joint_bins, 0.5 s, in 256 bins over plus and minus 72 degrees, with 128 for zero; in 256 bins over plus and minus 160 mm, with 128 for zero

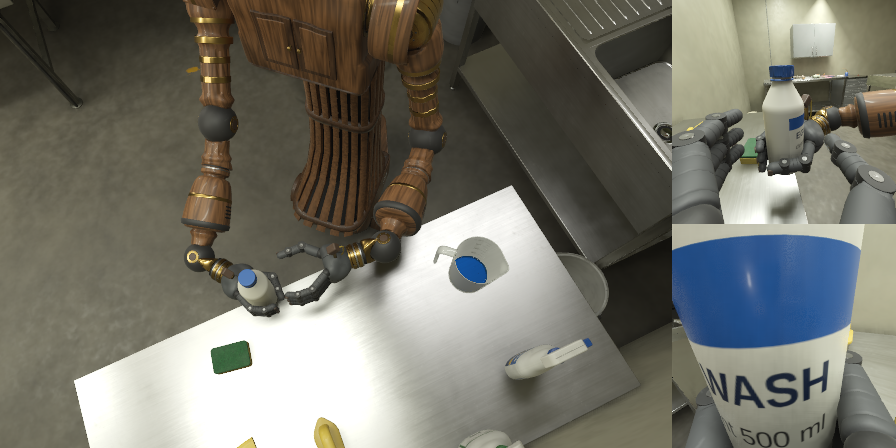R joints 39 -11 34 87 -71 -18, 671 123 1019, 17 98 0, 98 -17 1, 15, tips 0 -20 142, 23 12 144, 0 12 144, -23 12 144. L joints 5 16 98 94 -52 10, 612 145 1097, 60 -80 -3, -79 -59 -13, 93, tips 0 56 145, 23 -55 147, 0 -54 147, -23 -55 147. Torso joints 885. Camera 820 395 2191, -31 -17 -94, -36 93 -5

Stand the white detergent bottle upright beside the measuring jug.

127 128 129 127 128 129 0 128 128 128 128 128 128 128 128 128 128 128 128 134 113 120 115 130 137 172 128 126 128 128 130 128 128 130 128 128 130 128 128
